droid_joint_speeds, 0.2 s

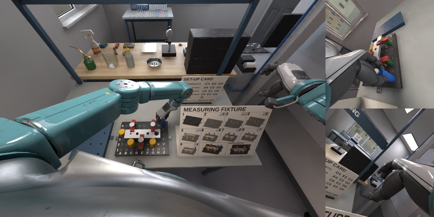R joints 43 63 -39 134 17 -69 62, 502 -268 384, 56 0 -83, 83 0 56, 65, tips 15 6 125, 24 87 125, 7 87 126. L joints 69 -2 -97 44 82 -106 -173, 427 100 93, 0 0 -100, 73 -68 0, 18, tips 16 -30 124, 24 -63 125, 6 -63 125. Torso joints 471. Base. Head 14 53. Camera 97 19 659, 58 15 -80, 25 -97 0

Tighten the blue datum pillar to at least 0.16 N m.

[0.00, 0.00, 0.00, 0.00, 0.00, -0.01, 0.00, 0.31, 0.000, 0.000, 0.000, 0.000, 0.000, 0.000, 0.000, 0.000, 0.000, -0.01, 0.00, 0.01, -0.01, 0.01, -0.02, 0.03, 0.96, 0.009, 0.055, 0.020, 0.007, -0.030, 0.008, -0.004, -0.026, 0.010, 0.000, 0.000, 0.000, 0.00, 0.00, 0.00]
